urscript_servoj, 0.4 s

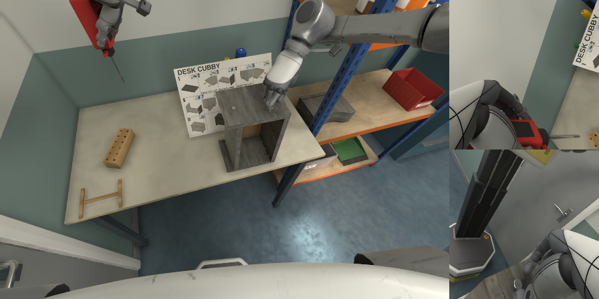R joints 82 58 -97 77 -41 77 67, 584 -204 1119, 2 2 -100, -68 73 0, 11, tips 16 31 122, 18 71 124, 7 47 80, -11 44 71. L joints 120 57 -110 97 -105 75 -129, 664 239 1303, 1 53 -85, -100 5 2, 35, tips 14 -24 134, 25 -76 136, 6 -76 135, -11 -75 131. Torso joints 887. Base. Head -5 56. Camera 130 -6 1573, 55 -5 -83, -9 -100 0
servoj([1.4253, 1.0155, -1.6846, 1.3469, -0.7194, 1.3361, 1.1619]) # right
rq_move(227) # right
set_thumb([0.016, 0.031, 0.122]) # right
set_index([0.018, 0.071, 0.124]) # right
set_middle([0.007, 0.047, 0.080]) # right
set_ring([-0.011, 0.044, 0.071]) # right
servoj([2.0901, 0.9956, -1.9159, 1.6909, -1.8410, 1.3058, -2.2592]) # left
rq_move(168) # left
set_thumb([0.014, -0.024, 0.134]) # left
set_index([0.025, -0.076, 0.136]) # left
set_middle([0.006, -0.076, 0.135]) # left
set_ring([-0.011, -0.075, 0.131]) # left
set_torso([0.887])
set_base([0.000, 0.000, 0.0000])
set_head([-0.0889, 0.9758])

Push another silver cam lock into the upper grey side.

servoj([1.4320, 1.0031, -1.6928, 1.3340, -0.7198, 1.3517, 1.1756]) # right
rq_move(228) # right
set_index([0.018, 0.070, 0.124]) # right
set_middle([0.007, 0.047, 0.079]) # right
servoj([2.0912, 0.9965, -1.9155, 1.6910, -1.8401, 1.3066, -2.2604]) # left
rq_move(205) # left
set_thumb([0.029, -0.075, 0.109]) # left
set_index([0.022, -0.045, 0.124]) # left
set_middle([0.006, -0.061, 0.129]) # left
set_ring([-0.011, -0.066, 0.129]) # left
set_base([0.000, 0.000, -0.0001])
